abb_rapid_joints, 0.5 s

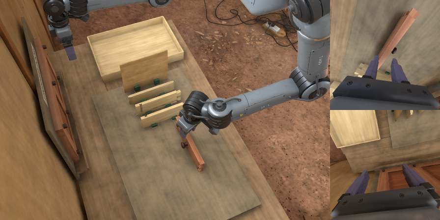R joints 27 1 2 75 -1 -102 -2, 582 -270 277, 0 0 -100, 0 100 0, 94. L joints -23 5 -6 106 -45 -76 -18, 269 152 124, 4 -13 -99, 93 36 -1, 36. Torso joints 786. Base. Camera 557 682 1180, -19 -51 -84, -93 36 -1
T_ROB_R: MoveAbsJ [27.2,1.1,2.4,74.8,-0.5,-101.9,-2.1], vmax, fine, tool0;
T_ROB_R: g_MoveTo 94.0;
T_ROB_L: MoveAbsJ [-22.8,5.1,-5.8,106.3,-44.5,-76.0,-17.5], vmax, fine, tool0;
T_ROB_L: g_MoveTo 36.4;
Set_torso [785.7];
Set_base [0.0,0.0,0.0];

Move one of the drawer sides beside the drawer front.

T_ROB_L: MoveAbsJ [-8.2,8.7,-46.2,98.5,3.0,-84.2,23.1], vmax, fine, tool0;
